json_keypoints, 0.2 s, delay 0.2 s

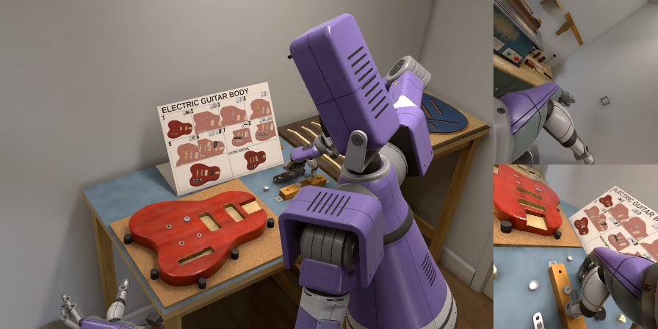R 361 -456 61, 1 -1 -100, 96 27 1, 16, tips 17 25 107, 17 68 108, 7 43 74, -10 41 66. L 430 432 309, 72 -70 0, -69 -71 12, 96, tips 15 12 123, 21 -106 124, 4 -106 125, -13 -107 122. Base. Camera -164 978 1181, 37 -73 -58, -88 -48 5
{"right": {"points": [359.7, -455.3, 180.6, 343.5, -461.3, 60.5, 377.9, -451.7, 60.7], "thumb": [17.0, 25.0, 106.8], "index": [17.2, 68.5, 107.8], "middle": [6.6, 43.1, 74.3], "ring": [-10.0, 40.6, 65.9]}, "left": {"points": [344.3, 515.2, 308.5, 390.4, 390.4, 316.1, 470.5, 473.1, 301.9], "thumb": [15.0, 12.0, 123.1], "index": [21.1, -105.6, 124.2], "middle": [4.0, -106.2, 125.3], "ring": [-12.5, -106.9, 121.5]}, "base": [0.0, 0.0, 0.000]}

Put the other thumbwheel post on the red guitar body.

{"right": {"points": [362.2, -455.7, 155.5, 344.1, -460.4, 35.6, 378.2, -450.9, 35.4], "thumb": [16.9, 24.8, 106.8], "index": [16.5, 68.6, 107.7], "middle": [6.6, 43.1, 74.4], "ring": [-10.0, 40.6, 66.0]}, "left": {"points": [344.3, 515.3, 308.4, 390.4, 390.5, 316.1, 470.5, 473.2, 301.8]}, "base": [-0.2, -0.1, 0.000]}
